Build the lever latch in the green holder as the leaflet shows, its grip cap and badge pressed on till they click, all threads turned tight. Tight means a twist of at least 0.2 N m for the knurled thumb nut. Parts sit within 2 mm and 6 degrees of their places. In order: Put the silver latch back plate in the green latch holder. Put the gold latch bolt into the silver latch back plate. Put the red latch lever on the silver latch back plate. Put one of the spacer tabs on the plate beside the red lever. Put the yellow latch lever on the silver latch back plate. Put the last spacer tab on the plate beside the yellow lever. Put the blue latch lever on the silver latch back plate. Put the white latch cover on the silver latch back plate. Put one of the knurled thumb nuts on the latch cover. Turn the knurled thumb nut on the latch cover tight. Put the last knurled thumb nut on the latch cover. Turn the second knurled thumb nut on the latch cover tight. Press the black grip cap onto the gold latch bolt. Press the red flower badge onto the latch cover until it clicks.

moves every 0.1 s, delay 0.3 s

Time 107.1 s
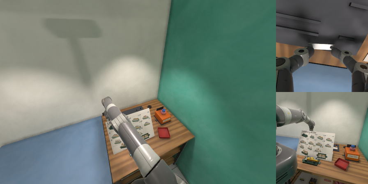C534 R421712419494600497555500416036t500471676i530612667m500530678r470612667e475619339

R500500500i500501499r500494503
hold
R501497500500501500500i500498501r500496502
R504484501500503499500r500496502
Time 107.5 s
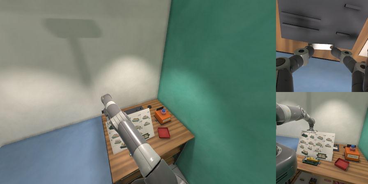C534 R421706419494600497555500416036t500471676i530605672m500530678r470603673e475615339

R508468503500505499500
R512452504500507499500
R515442505500508498500i500498501r500498500
R518437504500508497500
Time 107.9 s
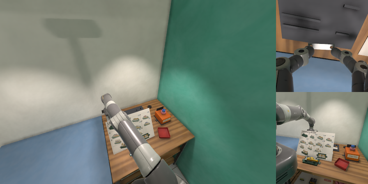C534 R422703419495600497553500415036t500471676i530604673m500530678r470598675e475613338

R520438501500506497500
R525441494500500498500e503459482
R529445486501494498500i500498501e503449474
R532454477501488498500e508444469
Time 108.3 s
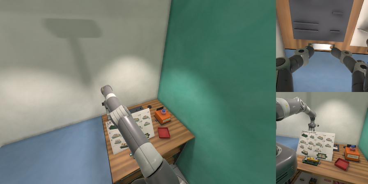C534 R429679421497600498543500410036t500471676i530601674m500530678r470594676e478598336

R534464471500483498500e510446466
R536473467500479498500e514449464
R537480462500475498500
R539487457499471498500
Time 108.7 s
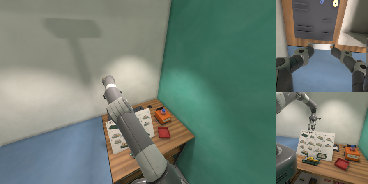C534 R441655416498600500550501413036t500471676i530600675m500530678r470594676e480576325

R542494454499469498500
R543503452498468498500
R542513452498469498500
R540523455498471498500
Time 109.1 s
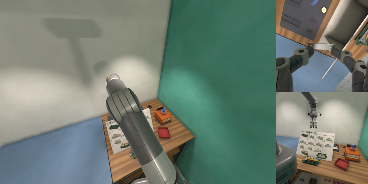C534 R458646400500600501578501438036t500471676i530599675m500530678r470594676e490553309

R537533459497474498500
R534541463496477499500
R531547466496480499500
R530549468497482499500
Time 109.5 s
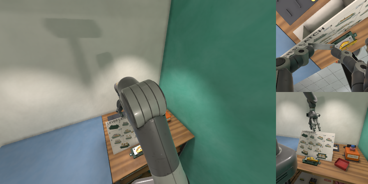C534 R476651379501600500598499480036t500471676i530599675m500530678r470594676e505539295

R529550468497483500500
R528549470497484500500
R527549471497484500500
R523546475497486500500
